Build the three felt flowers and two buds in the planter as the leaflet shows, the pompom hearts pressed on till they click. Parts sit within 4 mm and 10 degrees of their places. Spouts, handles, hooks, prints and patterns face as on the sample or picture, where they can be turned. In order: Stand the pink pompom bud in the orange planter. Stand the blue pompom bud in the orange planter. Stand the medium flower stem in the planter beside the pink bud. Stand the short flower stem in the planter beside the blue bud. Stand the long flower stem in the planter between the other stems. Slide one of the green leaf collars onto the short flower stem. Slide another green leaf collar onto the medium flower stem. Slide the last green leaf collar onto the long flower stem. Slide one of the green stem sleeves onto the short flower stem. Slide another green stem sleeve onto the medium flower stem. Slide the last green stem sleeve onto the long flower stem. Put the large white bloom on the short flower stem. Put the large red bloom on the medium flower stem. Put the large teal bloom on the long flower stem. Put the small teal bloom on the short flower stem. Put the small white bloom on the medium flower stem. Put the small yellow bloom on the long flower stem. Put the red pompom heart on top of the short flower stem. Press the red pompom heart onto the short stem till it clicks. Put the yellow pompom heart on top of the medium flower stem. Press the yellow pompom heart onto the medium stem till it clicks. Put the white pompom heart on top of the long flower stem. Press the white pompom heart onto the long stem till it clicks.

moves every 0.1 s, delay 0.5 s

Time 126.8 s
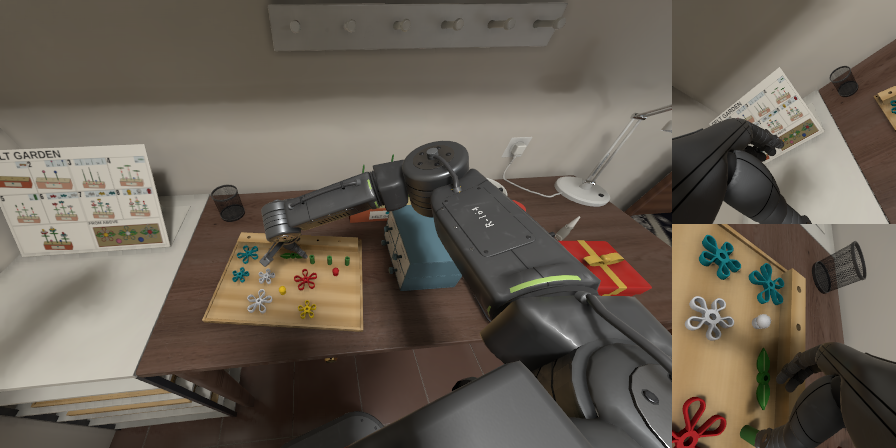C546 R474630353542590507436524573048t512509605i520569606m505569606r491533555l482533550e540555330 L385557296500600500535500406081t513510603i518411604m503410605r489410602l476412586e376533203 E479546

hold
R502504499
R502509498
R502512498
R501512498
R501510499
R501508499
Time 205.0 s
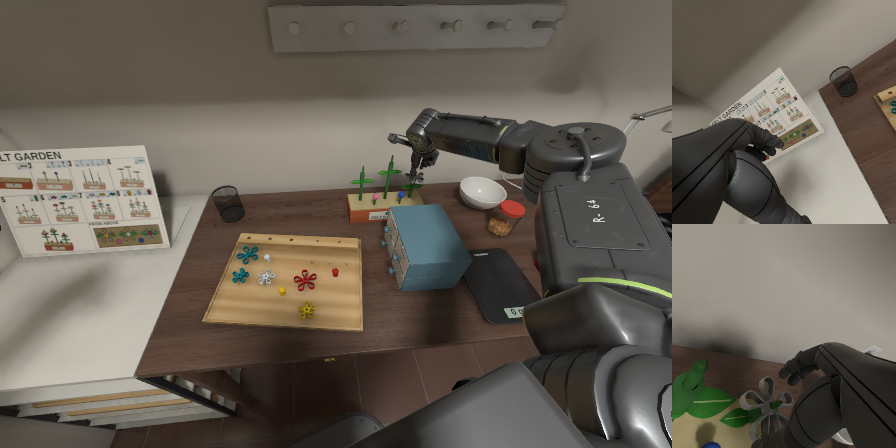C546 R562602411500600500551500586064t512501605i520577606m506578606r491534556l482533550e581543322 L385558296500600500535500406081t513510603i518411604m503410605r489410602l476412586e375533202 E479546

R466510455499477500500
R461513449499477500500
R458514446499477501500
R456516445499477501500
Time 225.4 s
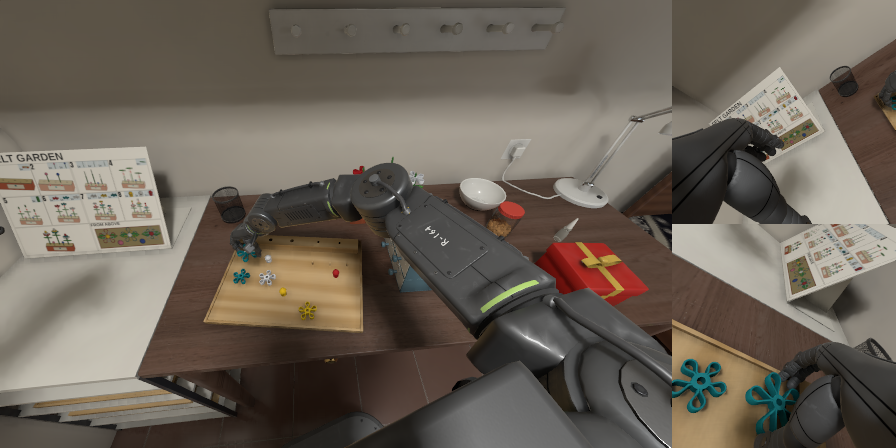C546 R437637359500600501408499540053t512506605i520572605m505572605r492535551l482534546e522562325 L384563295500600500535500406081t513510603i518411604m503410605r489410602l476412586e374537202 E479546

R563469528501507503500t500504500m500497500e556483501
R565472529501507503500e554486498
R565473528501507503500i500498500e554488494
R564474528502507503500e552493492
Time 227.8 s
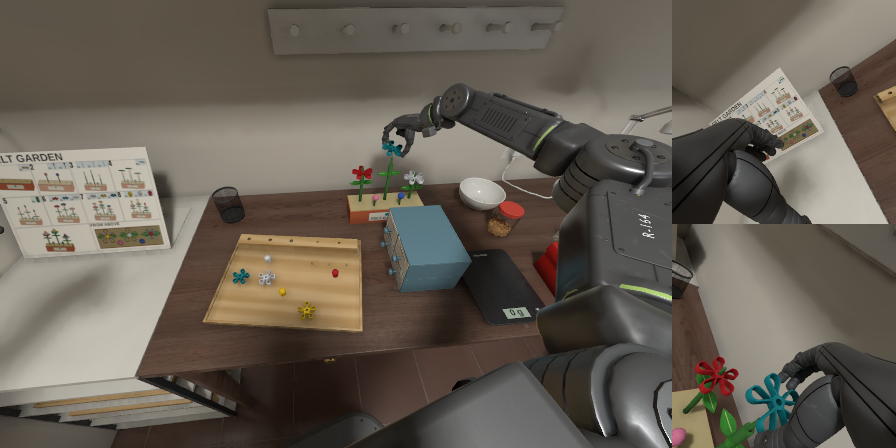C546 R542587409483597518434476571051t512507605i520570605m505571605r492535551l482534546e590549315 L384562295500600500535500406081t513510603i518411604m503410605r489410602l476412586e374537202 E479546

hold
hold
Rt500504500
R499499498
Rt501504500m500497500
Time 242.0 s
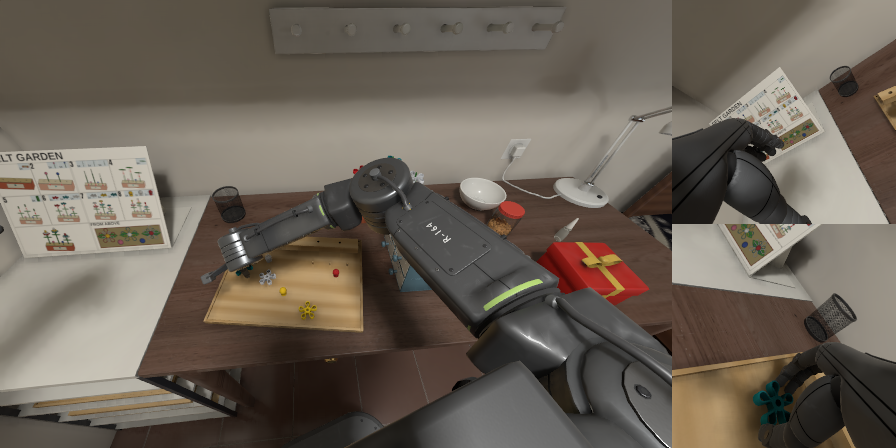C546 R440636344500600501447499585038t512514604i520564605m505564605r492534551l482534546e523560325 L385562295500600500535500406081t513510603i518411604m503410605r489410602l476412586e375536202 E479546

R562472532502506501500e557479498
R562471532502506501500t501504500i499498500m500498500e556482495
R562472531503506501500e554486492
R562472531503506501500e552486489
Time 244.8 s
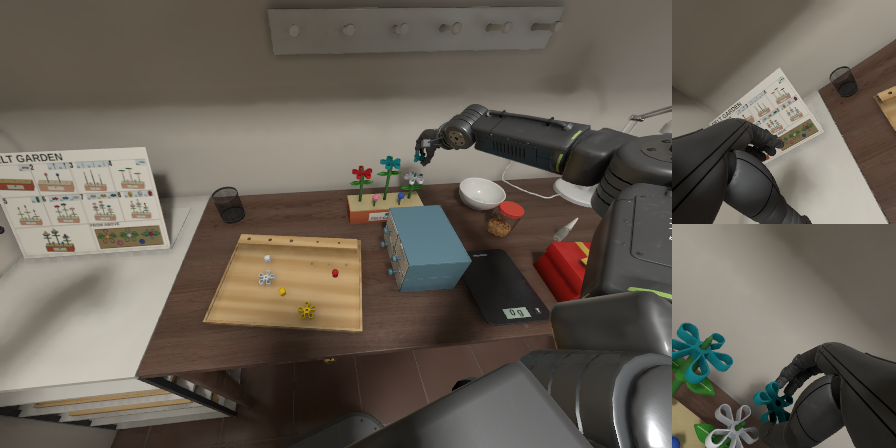C546 R564600411498597524490476597035t513516604i520562605m505563605r492534551l482534546e596546310 L384562295500600500535500406081t513510603i518411604m503410605r489410602l476412586e374537202 E479546

hold
hold
hold
R499499498
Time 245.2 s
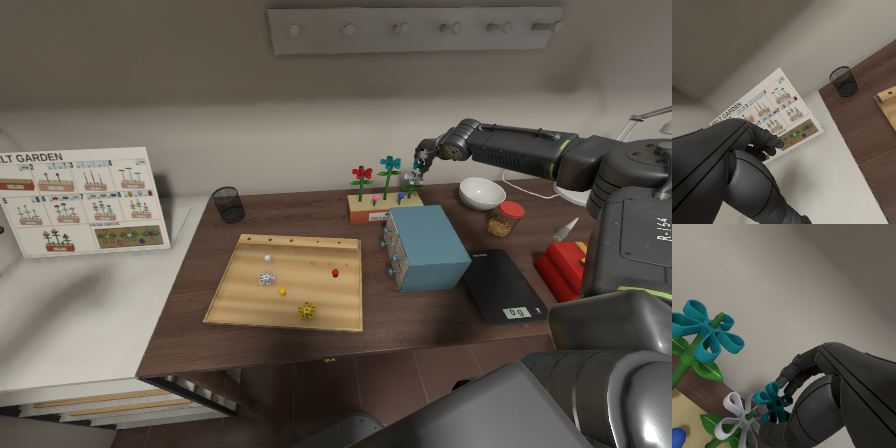C546 R564602411498597524491475597034t513516604i520562605m505563605r492534551l482534546e596547310 L384562295500600500535500406081t513510603i518411604m503410605r489410602l476412586e374537202 E479546

hold
R499499498
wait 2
R498504498500499500500
R496507498t499503500
R495510497
R496509498500499500500
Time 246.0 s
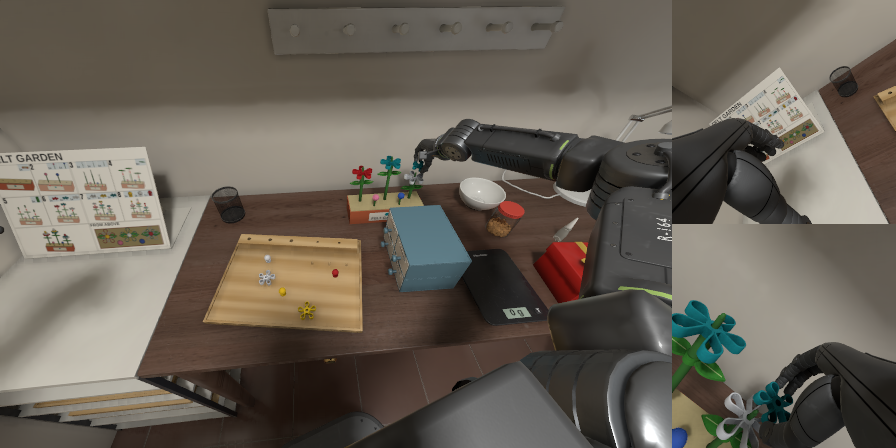C546 R563602410498597524491475597034t513516604i520562605m505563605r492534551l482534546e596547310 L384562295500600500535500406081t513510603i518411604m503410605r489410602l476412586e374537202 E479546

R498507498
R500505499
R500504498
R500503498
R500502497
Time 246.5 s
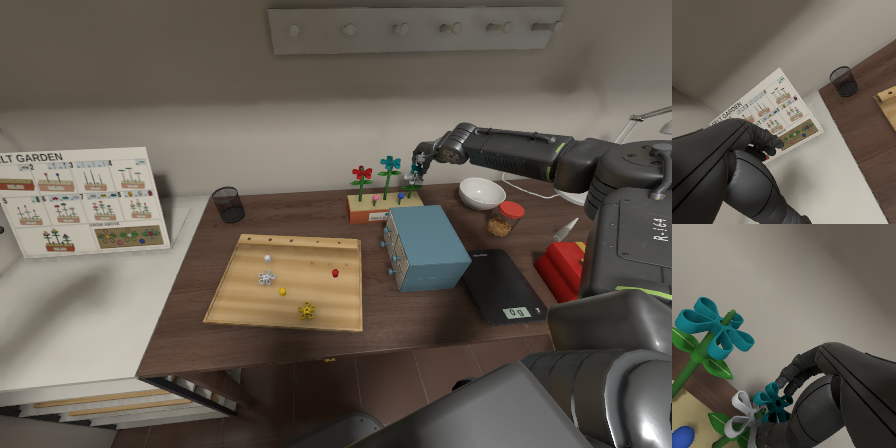C546 R562605410498597524490476596035t512515604i520562605m505563605r492534551l482534546e596548311 L384562295500600500535500406081t513510603i518411604m503410605r489410602l476412586e374537202 E479546

Rt501504500
R501501498
hold
R500501500
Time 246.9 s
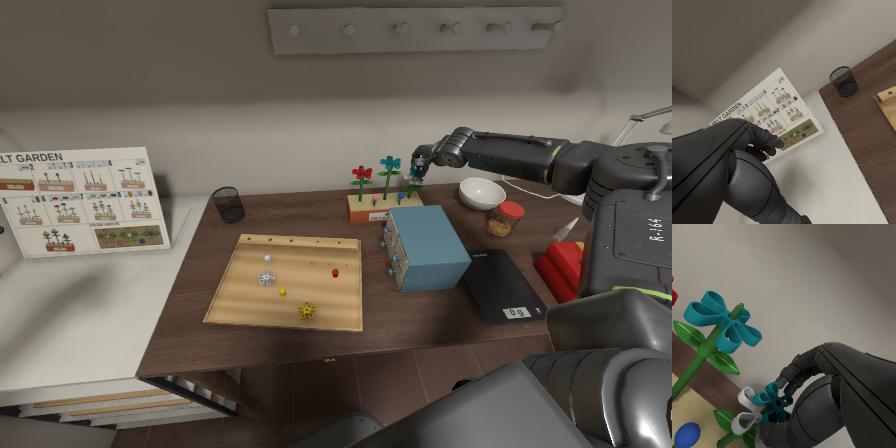C546 R562607410497597524490476596034t512515604i520562605m505563605r492534551l482534546e596549311 L384562295500600500535500406081t513510603i518411604m503410605r489410602l476412586e374537202 E479546

R500500501
R500500502497500499500
R500500502494500499500
R499501503489500498500
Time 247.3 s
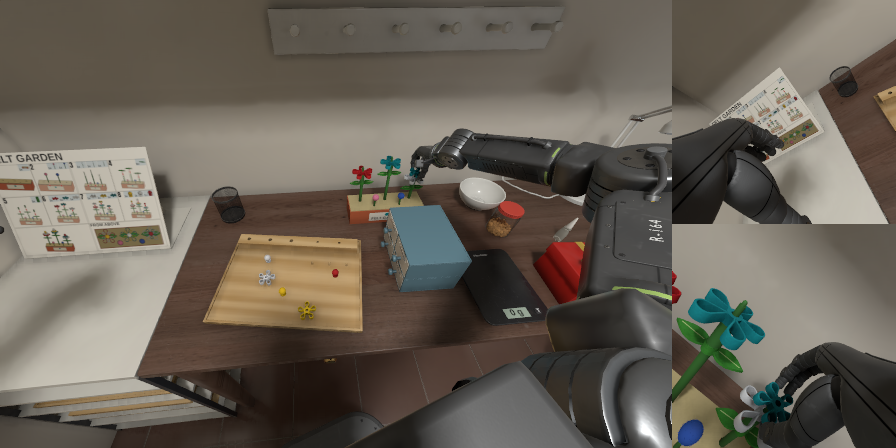C546 R562608410497597524490476596034t512516605i520562605m505563605r492534551l482534546e596549311 L384562295500600500535500406081t513510603i518411604m503410605r489410602l476412586e374537202 E479546

R499501503485500498500
R499500502487500498500
hold
hold
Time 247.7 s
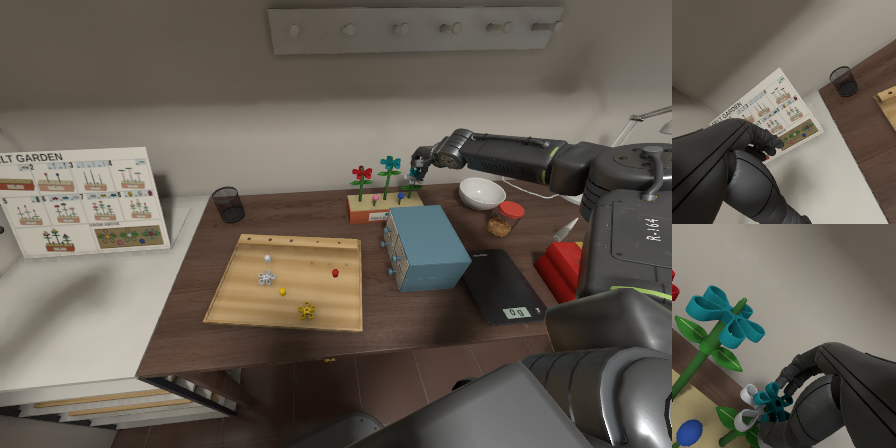C546 R562608410498598522490478597034t512516605i520562605m505563605r492534551l482534546e594549312 L384562295500600500535500406081t513510603i518411604m503410605r489410602l476412586e374537202 E479546

R500499498
hold
hold
R500501499498500500500
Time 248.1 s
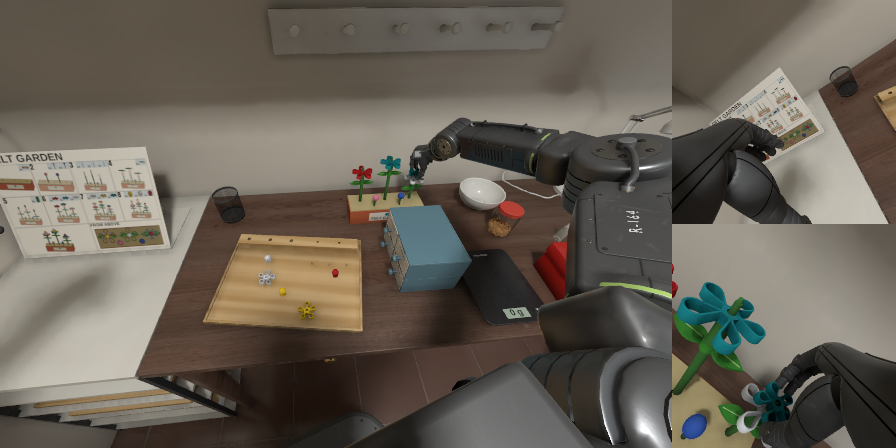C546 R562609411500600508489492599034t512516605i520562605m505563605r492534551l482534546e589548316 L384562295500600500535500406081t513510603i518411604m503410605r489410602l476412586e374537202 E479546

R500502500496500500500
R500502500494500500500
R500502499494500500500
R500502499
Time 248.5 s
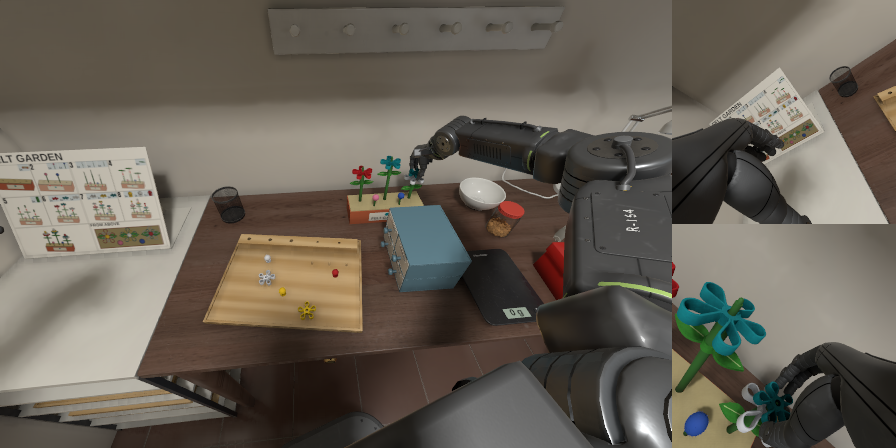C546 R562609411500600508489493599034t512516605i520562605m505563605r492534551l482534546e589548316 L384562295500600500535500406081t513510603i518411604m503410605r489410602l476412586e374537202 E479546

hold
R500501499
hold
hold
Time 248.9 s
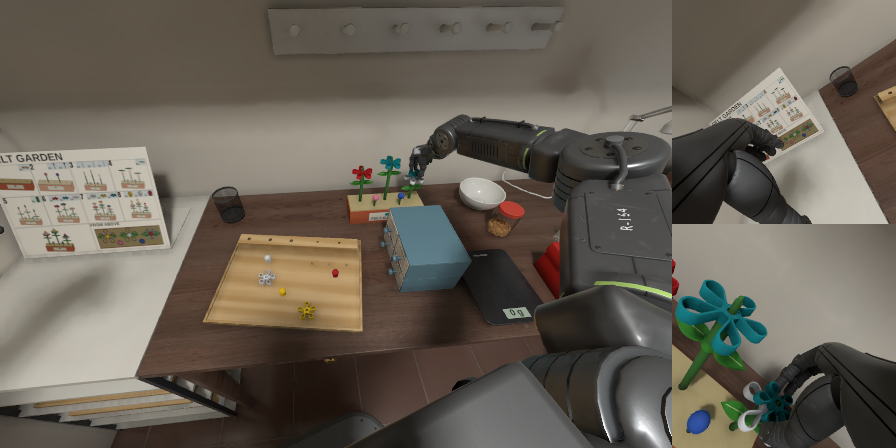C546 R562610411500600501489499599034t512516605i520562605m505563605r492534551l482534546e587548317 L384562295500600500535500406081t513510603i518411604m503410605r489410602l476412586e374537202 E479546

hold
hold
Rt500501500i500499500m500499500
Rt500499500i500501500m500501500
Rt500498500i500502500m500502500
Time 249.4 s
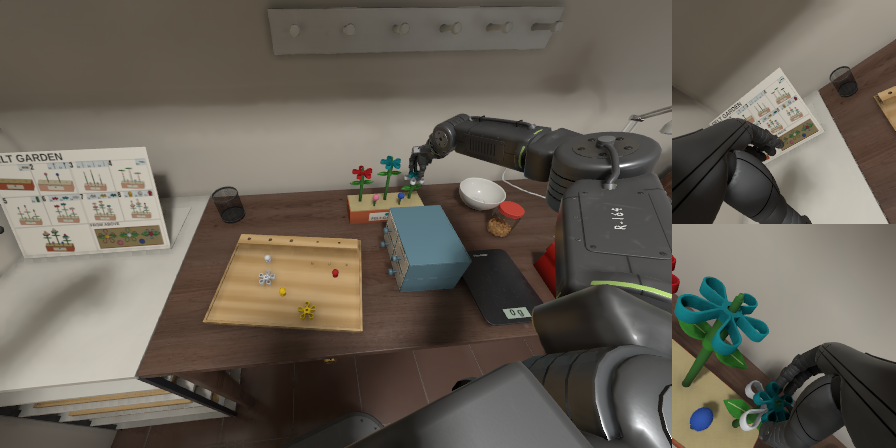C546 R562610411500600500489500599034t512516605i520562605m505563605r492534551l482534546e586549318 L384562295500600500535500406081t513510603i518411604m503410605r489410602l476412586e374537202 E479546

Rt500498500i500503500m500502500
Rt500497500i500503500m500503500
Rt500494500i500505500m500505500r500500501l500500501
Ri500505500m500505500r500500502
Ri500504500r500499502l500499502
Rm500502500r500499502l500499502
Rl500499502
Rr500500502
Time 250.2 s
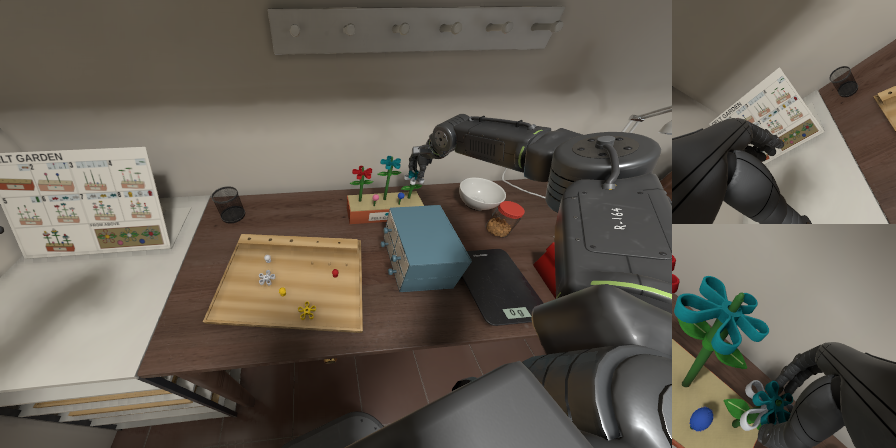C546 R562610411500600500489500599040t512513605i520565605m505566605r492534551l482534546e586549318 L384562295500600500535500406081t513510603i518411604m503410605r489410602l476412586e374537202 E479546

hold
hold
hold
R499500499
hold
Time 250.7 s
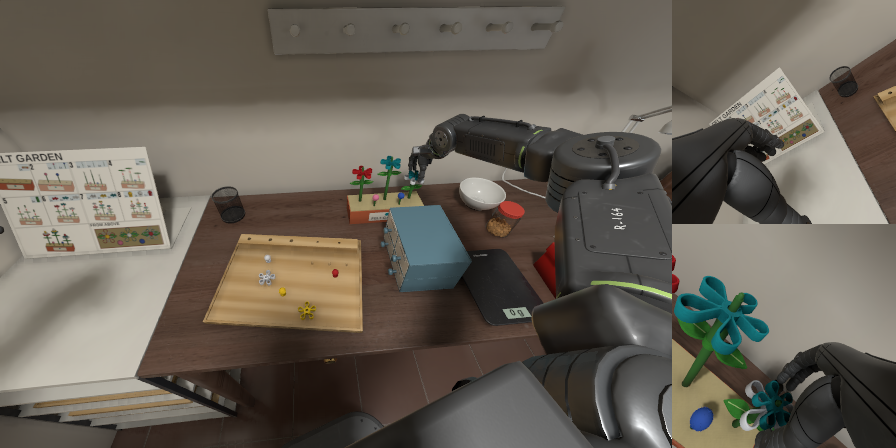C546 R562610411500600500489500599050t512508605i520570605m505570605r492534555l482532550e586549318 L384562295500600500535500406081t513510603i518411604m503410605r489410602l476412586e374537202 E479546

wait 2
Rt500502500i500497500m500497500
Rt500505500i500495500m500495500
Ri500495500m500495500
Rt500505500i500495500m500495500
Rt501500500i500496500m500495500
Rt501504500i500499500m500499500
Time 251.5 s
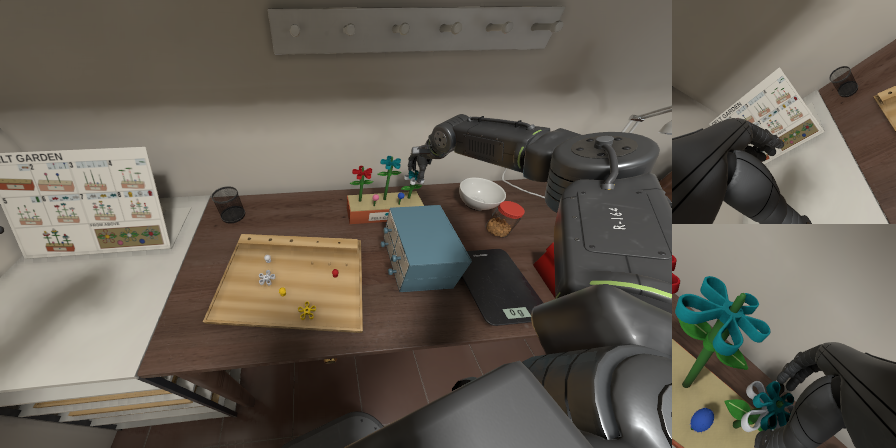C546 R562610411500600500489500599049t512508605i520570605m505570605r492534555l482532550e586549318 L384562295500600500535500406081t513510603i518411604m503410605r489410602l476412586e374537202 E479546

Rr499500498l501501499
Rt500507499i500499500m500500499l501501498
Rm500498499r500500498
Ri500497499m500497499r500500498l500500498
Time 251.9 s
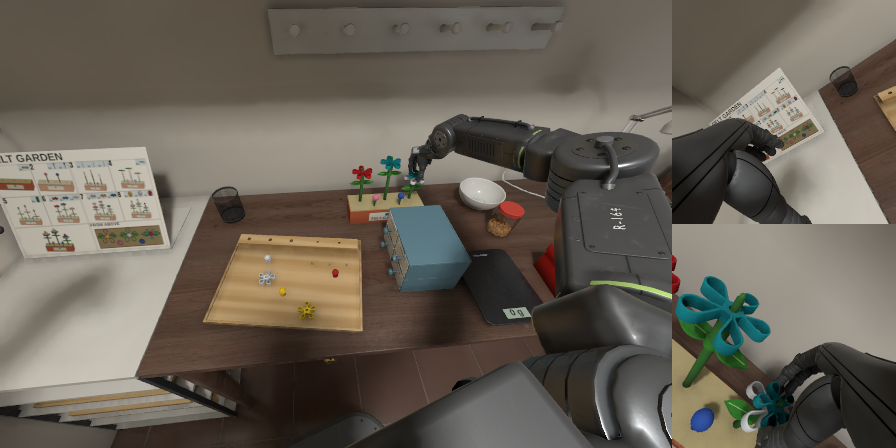C546 R562610411500600500489500599041t512511605i520564605m505565605r492534555l482532550e586549318 L384562295500600500535500406081t513510603i518411604m503410605r489410602l476412586e374537202 E479546

hold
hold
hold
R500498499500495500500
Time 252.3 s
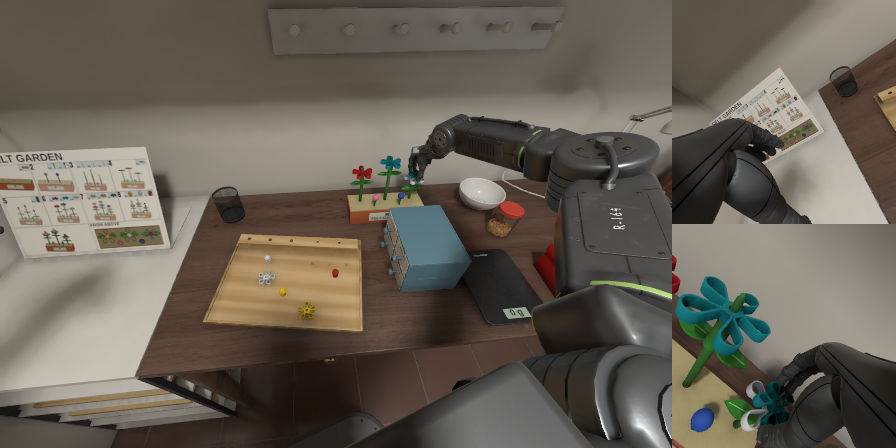C546 R562610411500600500489500599039t513514604i520565605m506565605r492534553l482533548e586549318 L384562295500600500535500406081t513510603i518411604m503410605r489410602l476412586e374537202 E479546

R500498498500491500500
R501499498500489500500i500498500m500498500r500501499l500501499
R501500498500489500500
hold
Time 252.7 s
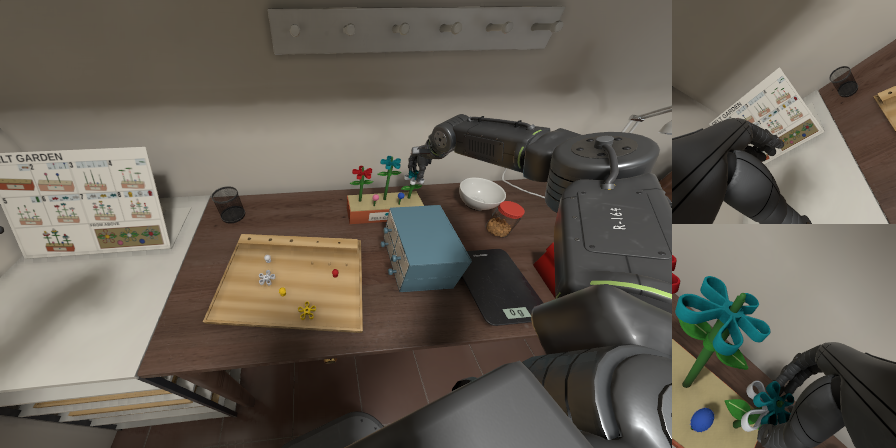C546 R562610411500600500489500599038t513514604i520564605m506564605r492534552l482533547e586549318 L384562295500600500535500406081t513510603i518411604m503410605r489410602l476412586e374537202 E479546

hold
hold
hold
hold
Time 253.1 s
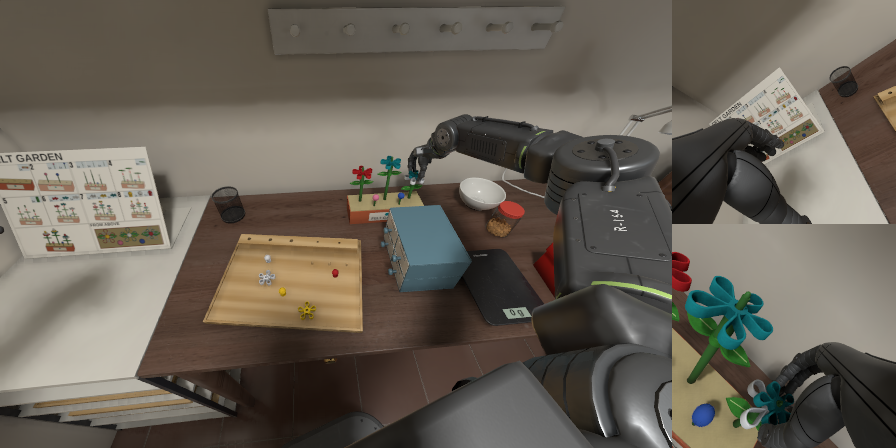C546 R562610411500600500479500598038t513514604i520564605m506564605r492534551l482534546e587550317 L384562295500600500535500406081t513510603i518411604m503410605r489410602l476412586e374537202 E479546

Rt500502500i500499500m500499500
Rt500499500i500501500m500501500
hold
Rt500498500i500502500m500502500
Rt500497500i500503500m500503500
Rt500497500i500503500m500503500
Rt500496500i500504500m500504500r500500501l500500501
Rr500500502l500499502
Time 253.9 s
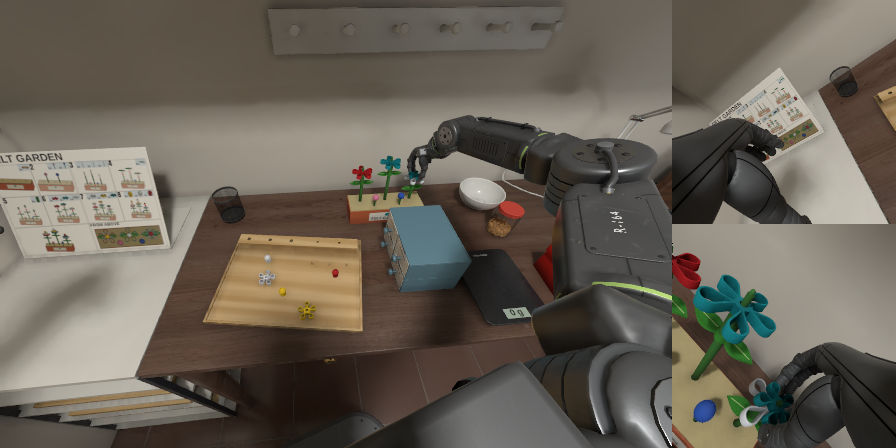C546 R562610411500600500476500597039t513513604i520565605m506565605r492534551l482534546e587551317 L384562295500600500535500406081t513510603i518411604m503410605r489410602l476412586e374537202 E479546

R500499499r500500503
Rr500500502l501499502
Ri500501500r500500502l501499502
Rl500500501
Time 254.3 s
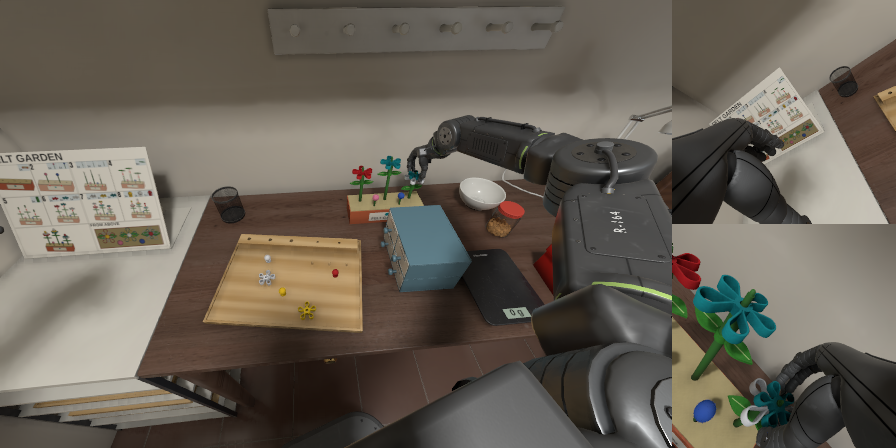C546 R562610411500600500476500597046t513510604i520568605m506568605r492534551l482534546e587551317 L384562295500600500535500406081t513510603i518411604m503410605r489410602l476412586e374537202 E479546

Rr500500501l500500501
Rr500500501l500500501
hold
hold
R500490499500499500500
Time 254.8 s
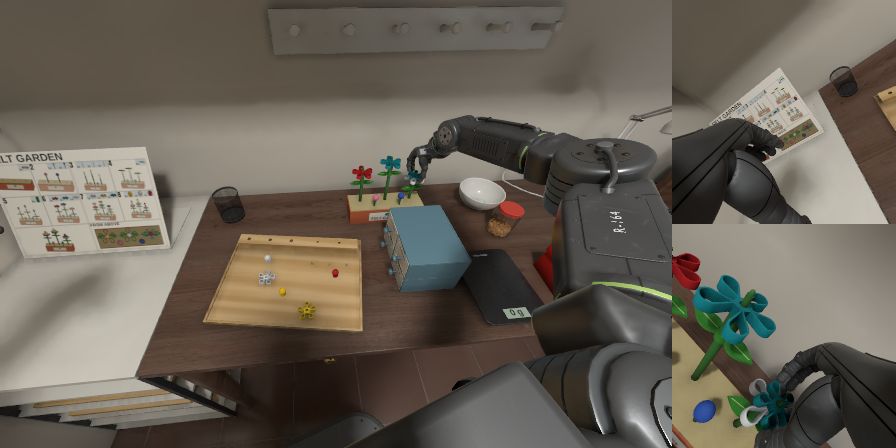C546 R562610411500600500476500597050t513508604i520570605m506570605r492534555l482533550e587551317 L384562295500600500535500406081t513510603i518411604m503410605r489410602l476412586e374537202 E479546

R500479498
R499465498
R497455496500499500500
R488447491500498500500
R478447484500497500500
R463460474500495500500
R452478467500494500500e507484492
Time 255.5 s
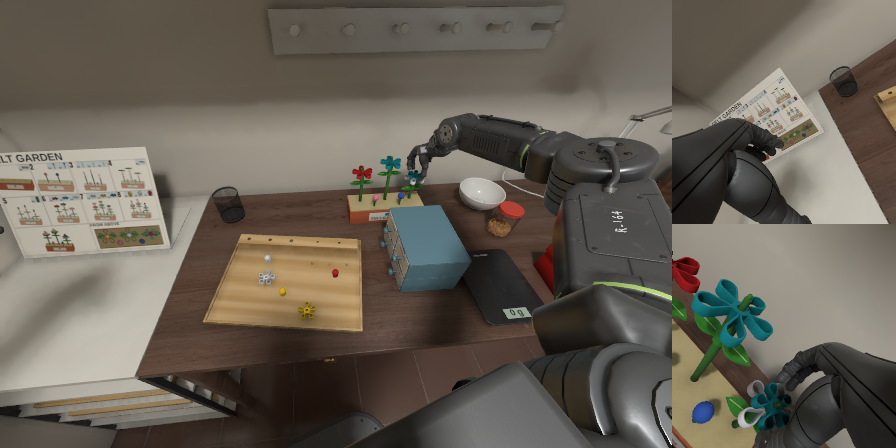C546 R562607411500600500475500597050t513508604i520570605m506570605r492534555l482533550e587549317 L384562295500600500535500406081t513510603i518411604m503410605r489410602l476412586e374537202 E479546

R445497462500494500500
R443510461499495500500
R442519460499496501500
R441522460499496501500
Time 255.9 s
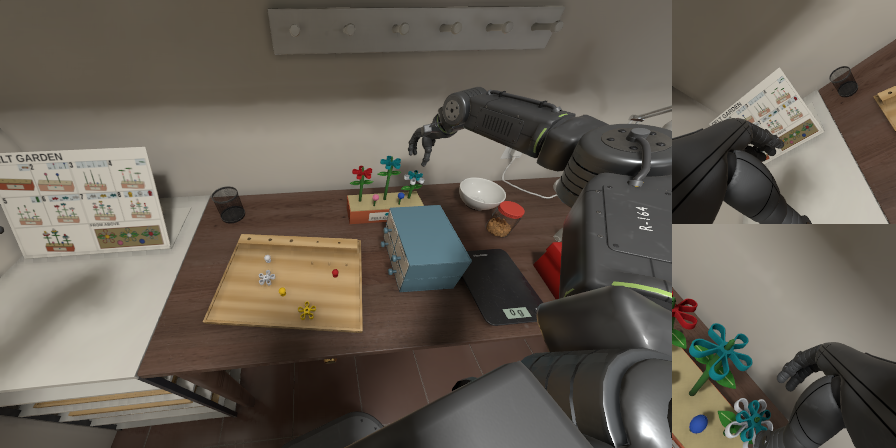C546 R556590407500600500473500596050t513508604i520570605m506570605r492534555l482533550e590543315 L384562295500600500535500406081t513510603i518411604m503410605r489410602l476412586e374537202 E479546

R441523460500496501500e489497507
R442523460500496501500
R443523461500496500500
R443523461499496500500
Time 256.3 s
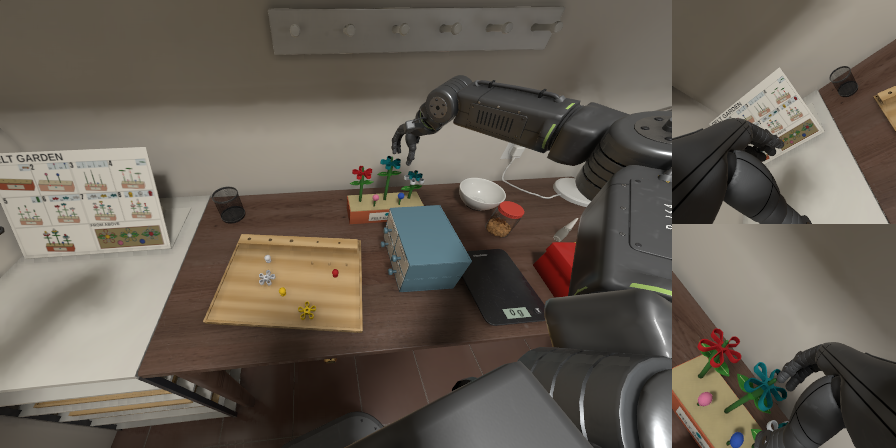C546 R540590397501600501468500595050t513508604i520570605m506570605r492534555l482533550e591541313 L384562295500600500535500406081t513510603i518411604m503410605r489410602l476412586e374537202 E479546

R443524461499496500500
R443524461499495501500e468502517
R443524461500495501500e463504518
R443523461500496501500e459505518
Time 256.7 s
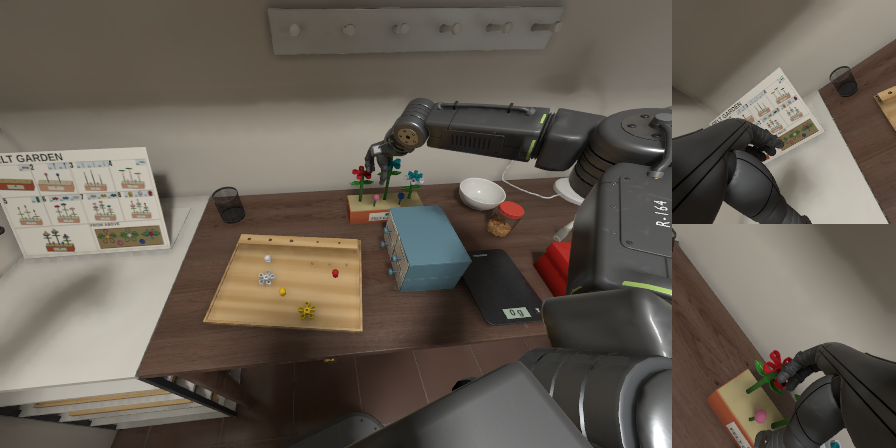C546 R519598383500600501463499593050t513508604i520570605m506570605r492534555l482533550e587540316 L384562295500600500535500406081t513510603i518411604m503410605r489410602l476412586e374537202 E479546

R443524461500496501500e457507517
R443524461500496501500e453510516
R444524461500496500500e450512514
R444525461500496500500e447515512
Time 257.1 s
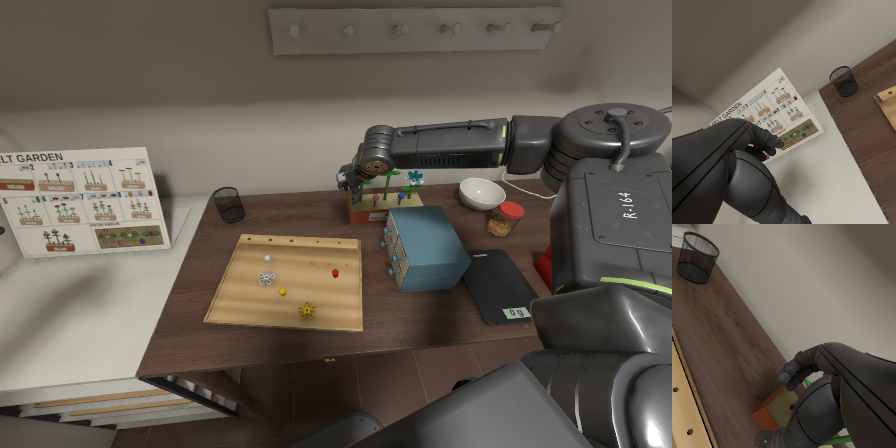C546 R503605372501600500459500591050t513508604i520570605m506570605r492534555l482533550e578541321 L384562295500600500535500406081t513510603i518411604m503410605r489410602l476412586e374537202 E479546

R444525462500496500500e446516509
R445526462500495501500e446519506
R447528464500495501500e446521502
R452530467500496501500e449523500
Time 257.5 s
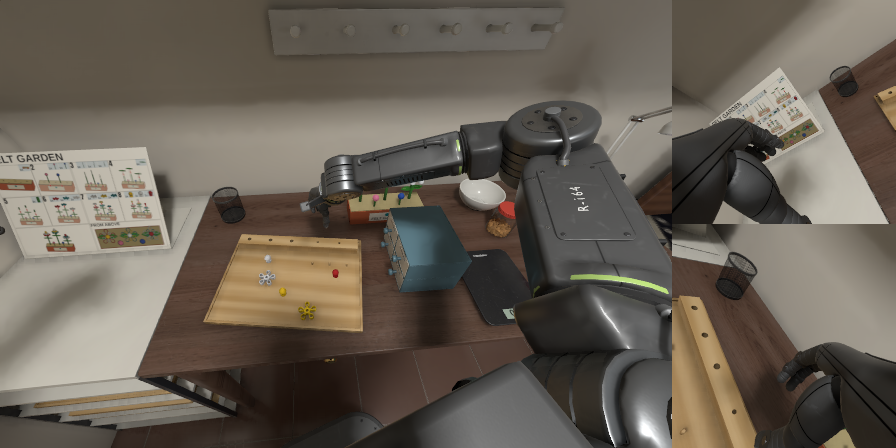C546 R484613360500600500455500590050t513508604i520570605m506570605r492534555l482533550e563544327 L384563295500600500535500406081t513510603i518411604m503410605r489410602l476412586e374537202 E479546

R461532473500497501500
R470531479500498501500
R482529486
R491523492
